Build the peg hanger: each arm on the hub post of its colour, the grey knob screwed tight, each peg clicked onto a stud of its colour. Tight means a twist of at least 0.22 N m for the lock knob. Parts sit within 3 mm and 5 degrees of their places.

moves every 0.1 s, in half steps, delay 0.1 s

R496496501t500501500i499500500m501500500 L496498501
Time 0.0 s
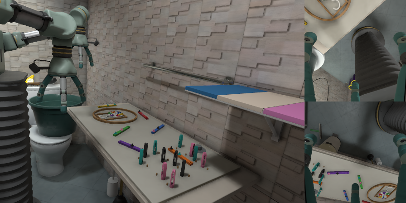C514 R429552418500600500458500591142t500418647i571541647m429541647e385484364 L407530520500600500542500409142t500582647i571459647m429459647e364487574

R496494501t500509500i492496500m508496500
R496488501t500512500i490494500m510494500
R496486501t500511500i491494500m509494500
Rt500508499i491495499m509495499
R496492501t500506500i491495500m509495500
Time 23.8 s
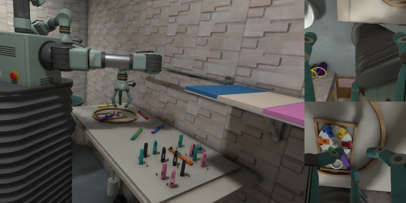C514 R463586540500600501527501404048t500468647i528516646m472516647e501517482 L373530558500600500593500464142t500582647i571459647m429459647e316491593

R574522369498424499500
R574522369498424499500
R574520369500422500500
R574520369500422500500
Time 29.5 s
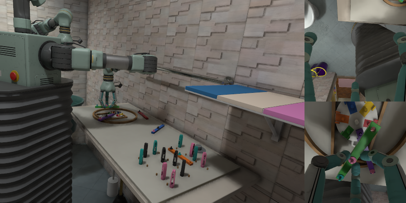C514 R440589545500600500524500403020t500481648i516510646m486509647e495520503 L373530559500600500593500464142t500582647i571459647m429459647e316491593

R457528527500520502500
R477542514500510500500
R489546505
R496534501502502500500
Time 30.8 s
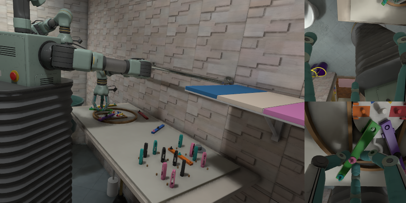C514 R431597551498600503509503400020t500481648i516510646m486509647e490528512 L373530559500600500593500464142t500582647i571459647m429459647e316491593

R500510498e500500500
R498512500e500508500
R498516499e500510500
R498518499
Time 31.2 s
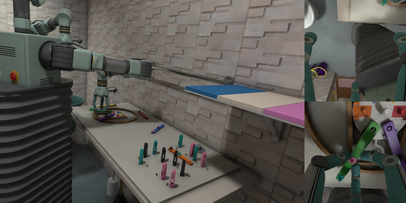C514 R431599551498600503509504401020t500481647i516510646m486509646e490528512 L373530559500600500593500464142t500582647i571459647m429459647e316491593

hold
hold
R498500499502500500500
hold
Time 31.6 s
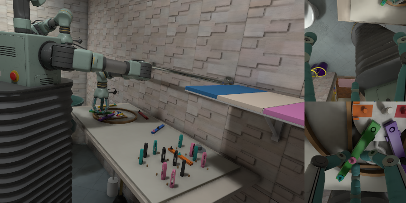C514 R431601551498600503509503400020t500481647i516510646m486509646e490530512 L373530559500600500593500464142t500582647i571459647m429459647e316491593

hold
hold
R500496498t500503499i500499500m501498500
Rt500499500i499500500m501500500
R500494498t500498500i501501500m499501500
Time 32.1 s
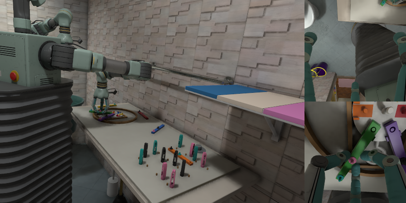C514 R431602551498600504509504401021t500481647i516510646m486510647e490530512 L373530559500600500593500464142t500582647i571459647m429459647e316491593

R498490499t500497500i503501500m497501500
R498478500t500497500i504502500m496502500
R497466505500498500500t500493500i508504501m491504500
R498464525500492498500t500489500i510506501m489506500
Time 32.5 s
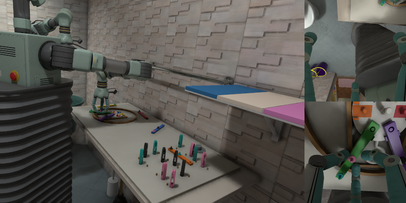C514 R431600551498600504509504401028t500477647i519512646m483511647e490529512 L373530559500600500593500464142t500582647i571459647m429459647e316491593

R497468550498482499500t500491499i507504500m490504500
R499478584498470499500i504502500
R499488609498460499500i502501500m497501500
R500494630497454497500
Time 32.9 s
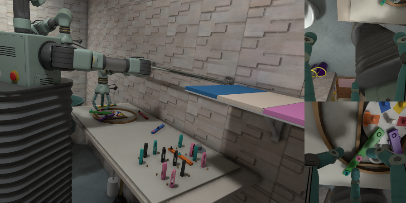C514 R431595559498600503520503402048t500468647i527516646m473516647e487525518 L373530558500600500593500464142t500582647i571459647m429459647e316491593

R500496638499452496500
R500494640499450496500
R500494638500450498500
R500496623500454498500
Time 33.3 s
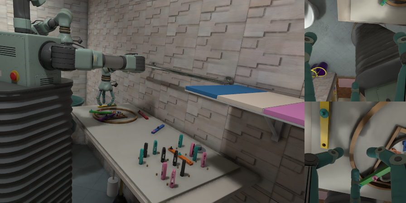C514 R431595581499600501545501410049t500467646i528516647m472516647e476521531 L373530559500600500593500464142t500582647i571459647m429459647e316491593

R500502605500462498500
R501512572500474498500
R499522541500484500500
R500520516
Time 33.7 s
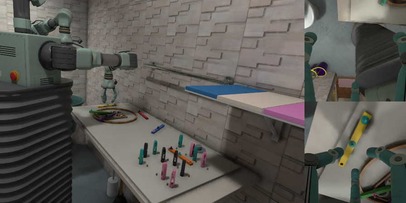C514 R431596597500600500561500420049t500467646i528516647m472516647e468521539 L373530559500600500593500464142t500582647i571459647m429459647e316491593

R501512504502496500500
R500502500
hold
hold
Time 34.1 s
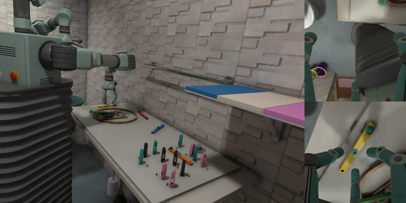C514 R432599599500600500564500423049t500467646i528516647m472516647e466523540 L373530559500600500593500464142t500582647i571459647m429459647e316491593

hold
hold
hold
R499498496
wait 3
R501518496t500504500i497498500m504498500
R503536493500502500500i496497500m505497500
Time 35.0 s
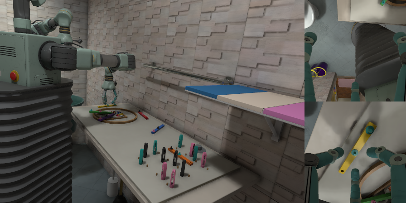C514 R432599599500600500564500423049t500467646i528516647m472516647e467523540 L373530559500600500593500464142t500582647i571459647m429459647e316491593

R503540493t500504500
R501528496t500504500i496497500m505497500
Rt500504500i496498500m505497500
R497504497t500504500i496498500m505497500
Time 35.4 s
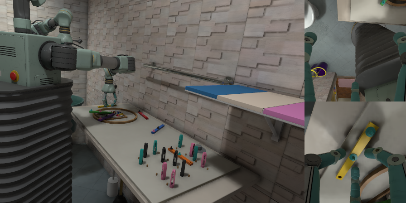C514 R432604599500600500563500422039t500472646i524514647m477513647e466526540 L373530559500600500593500464142t500582647i571459647m429459647e316491593

Rt500504500i496498500m505497500
Rt500504500i496498500
Rt500504500i496498500m505496499
Rt500504500i496497500m506496499
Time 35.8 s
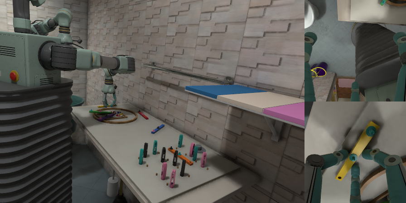C514 R432605598500600500563500422029t500477646i519511647m480512647e466527540 L373530558500600500593500464142t500582647i571459647m429459647e316491593

Rt500504500i496497500
Rt500499500i495497500m505497500
Rt500499500i500500499m505497500
R500498498i500500499m506496499
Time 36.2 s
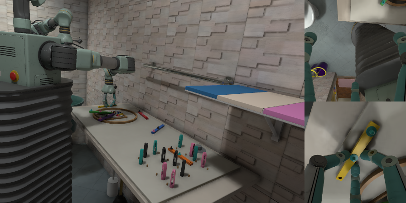C514 R432605598500600500563500422023t500480647i516510647m483510647e466527540 L373530559500600500593500464142t500582647i571459647m429459647e316491593

R501482498m506496499
R505464497m507496499
R516450482500506500500t500502500i499499500m502498499
R534450461500514500500t500505498i496497498m504497497
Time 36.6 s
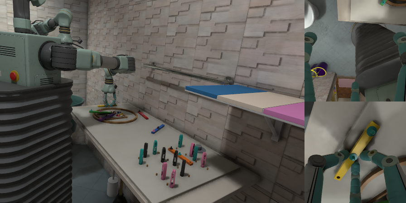C514 R432603598500600500563500422020t500478647i516510646m488508647e467525540 L373530559500600500593500464142t500582647i571459647m429459647e316491593

R561462434500524500500m502497497
R583476415500532500500t500505498i496498499m503497498
R596482401500538500500i498499500
R601486396500540500500i499499500m502496499
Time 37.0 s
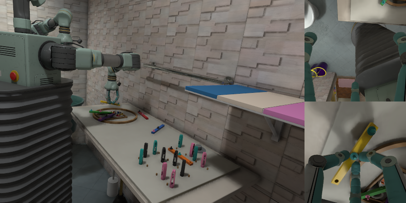C514 R440597591500600500555500416016t500480646i513508645m490507646e476521532 L373530559500600500593500464142t500582647i571459647m429459647e316491593

R602486394500542500500i500498500
R602486394500542500500
R602486394500542500500
R601486396498540500500
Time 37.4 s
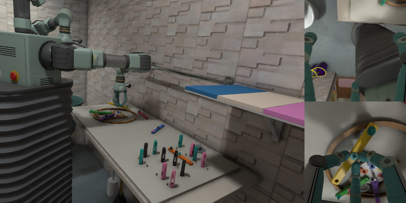C514 R456595574500600500534501406016t500480646i513508646m490507647e490520514 L373530559500600500593500464142t500582647i571459647m429459647e316491593

R590490405498536500500
R577494418498530499500
R552508442500522498500
R531518466
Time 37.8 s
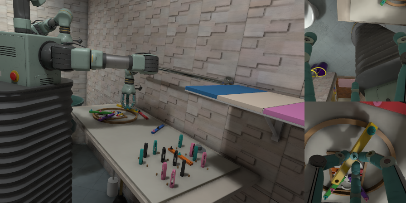C514 R472594559500600500514500401016t500480646i513508646m490507647e498519495 L373530558500600500593500464142t500582647i571459647m429459647e316491593

R510520483500506500500
hold
hold
hold
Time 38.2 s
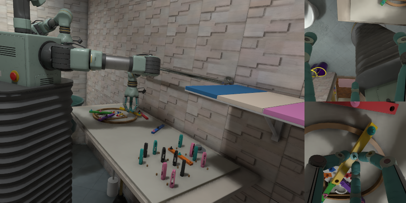C514 R476597555500600500509500400016t500480646i513508646m490507647e499521490 L373530559500600500593500464142t500582647i571459647m429459647e316491593

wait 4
R496496501
hold
hold
hold
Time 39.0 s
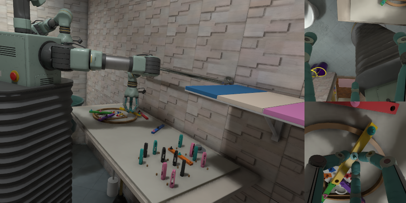C514 R476597555500600500509500400016t500480646i513508646m490507647e499521490 L373530559500600500593500464142t500582647i571459647m429459647e316491593

hold
R498498499499498496500
R496498499498498490500
R496498499497496488500
R494496499495496487500
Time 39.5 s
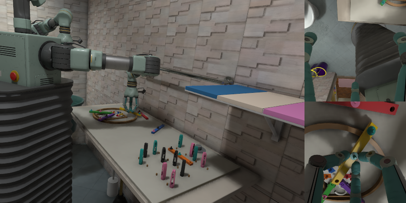C514 R476597555502600499509499400016t500480646i513508646m490507647e499521491 L373530558500600500593500464142t500582647i571459647m429459647e316491593

R496496499495496487500
R494496499494494485500
R494498499496494484500
R493498497496494484500
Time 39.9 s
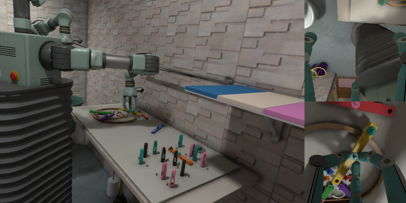C514 R475597555510599497512496401016t500480646i513508646m490507647e498520494 L373530559500600500593500464142t500582647i571459647m429459647e316491593

R493498497494496485500
R494498499495496487500
R494498499495496487500
R496498499495494487500
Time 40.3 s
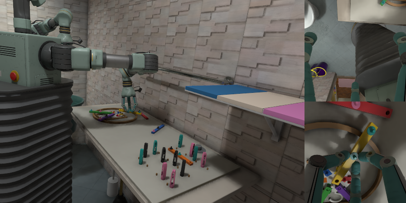C514 R475597555518598495514492401016t500480646i513508646m490507647e497519498 L373530559500600500593500464142t500582647i571459647m429459647e316491593

R494496499495494487500
R496496499495496487500
hold
hold
